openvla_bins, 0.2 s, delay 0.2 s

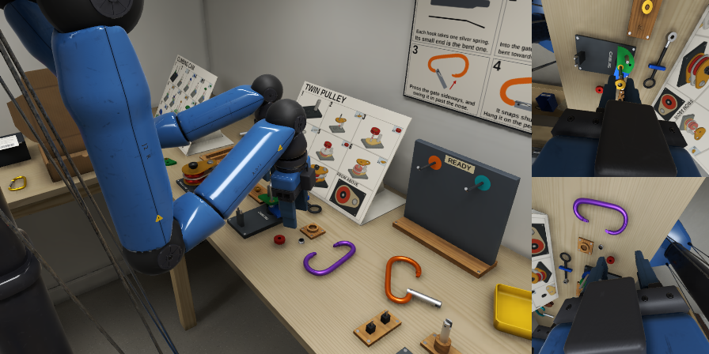R 64 78 879, 12 83 55, -44 54 -72, 51. L 12 -8 1068, 4 87 49, 83 -30 47, 19. Base. Camera 652, -4 -87 -49

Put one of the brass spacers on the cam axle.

128 128 128 128 128 128 139 129 132 131 128 128 128 27 128 128 128
